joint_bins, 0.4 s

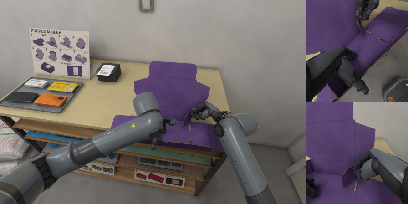R joints 8 18 -16 109 30 -54 42, 600 -103 918, 13 65 -75, 99 -10 9, 0, tips 15 46 121, 24 52 124, 6 52 125, -13 51 121. L joints 29 33 -47 116 34 -92 54, 477 45 889, -34 -2 -94, -93 18 33, 96, tips 17 12 122, 29 -105 124, 6 -107 124, -18 -107 121. Torso joints 686. Base. Camera 127 11 1444, 71 11 -70, 15 -99 0

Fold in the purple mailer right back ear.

119 103 106 115 43 156 178 0 129 132 127 128 126 127 128 128 128 128 130 128 128 128 127 127 128 128 128 255 129 129 127 128 128 128 128 128 128 128 128 128 129 128 128 128
